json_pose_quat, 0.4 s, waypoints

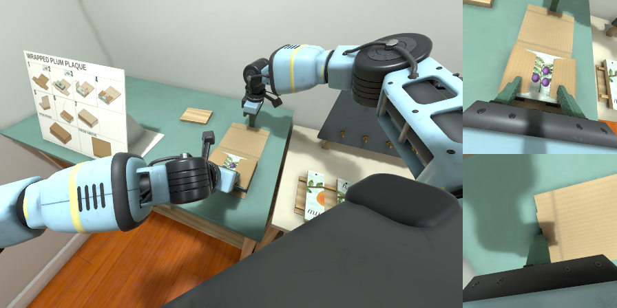R 639 -345 855, 3 -3 -100, -67 75 -4, 0. L 454 -135 882, 44 -49 -75, -75 -66 0, 73. Base. Head -26 49. Camera 193 -33 1280, 59 -29 -75, -44 -90 0
{"right": {"position": [0.639, -0.345, 0.855], "rotation": [0.008, -0.356, 0.934, -0.019], "gripper": 0.000}, "left": {"position": [0.454, -0.135, 0.882], "rotation": [0.143, 0.854, -0.384, 0.320], "gripper": 0.073}, "base": [0.000, 0.000, 0.000], "head": [-0.451, 0.851]}

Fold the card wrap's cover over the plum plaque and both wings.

{"right": {"position": [0.635, -0.341, 0.890], "rotation": [0.005, -0.358, 0.934, -0.014]}, "left": {"position": [0.456, -0.136, 0.868], "rotation": [0.139, 0.858, -0.385, 0.310], "gripper": 0.072}}
